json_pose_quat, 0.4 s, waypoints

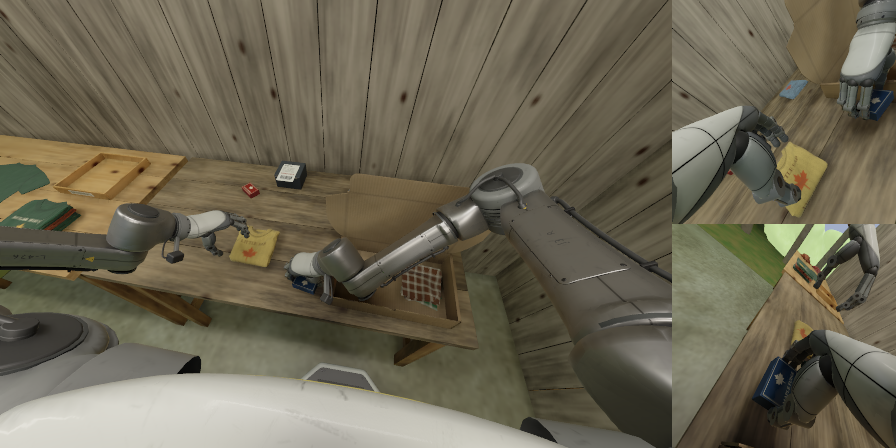R 401 145 86, 8 -2 -100, 19 98 0, 67, tips 12 11 134, 25 94 135, 6 94 135, -11 89 131. L 442 367 184, 8 -5 -100, -85 51 -9, 68, tips 12 -9 134, 25 -93 136, 7 -94 135, -12 -94 131. Base. Head 9 52. Camera 130 14 732, 61 9 -79, 15 -99 0
{"right": {"position": [0.401, 0.145, 0.086], "rotation": [0.043, 0.098, 0.994, -0.005], "gripper": 0.067, "thumb": [0.012, 0.011, 0.134], "index": [0.025, 0.094, 0.135], "middle": [0.006, 0.094, 0.135], "ring": [-0.011, 0.089, 0.131]}, "left": {"position": [0.442, 0.367, 0.184], "rotation": [0.021, -0.491, 0.870, -0.041], "gripper": 0.068, "thumb": [0.012, -0.009, 0.134], "index": [0.025, -0.093, 0.136], "middle": [0.007, -0.094, 0.135], "ring": [-0.012, -0.094, 0.131]}, "base": [0.000, 0.000, 0.000], "head": [0.150, 0.900]}

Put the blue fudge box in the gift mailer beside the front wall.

{"right": {"position": [0.402, 0.142, 0.108], "rotation": [0.042, 0.095, 0.995, -0.005], "gripper": 0.052, "thumb": [0.011, 0.021, 0.133], "index": [0.025, 0.088, 0.135], "middle": [0.006, 0.090, 0.135]}, "left": {"gripper": 0.069, "index": [0.025, -0.092, 0.136], "ring": [-0.011, -0.094, 0.131]}}
